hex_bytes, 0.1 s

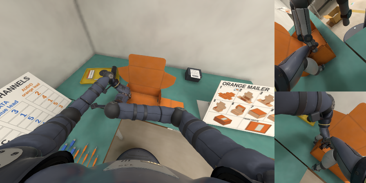R -111 535 318, 0 99 15, 9 -15 98, 87, tips 15 -2 125, 20 106 123, 4 96 125, -13 97 122, -28 97 106. L -97 611 411, -1 100 0, -95 -1 31, 10, tips 16 -32 123, 24 -57 125, 4 -57 124, -13 -57 122, -28 -57 109. Base. Head 5 52. Camera 631, 0 78 62, 100 0 0

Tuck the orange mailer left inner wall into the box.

8008008008008008003EE8008008007FF7E7800800800800800800800800800800800800800800800800E70800800800800800800800800800800800800800800800800800800800800
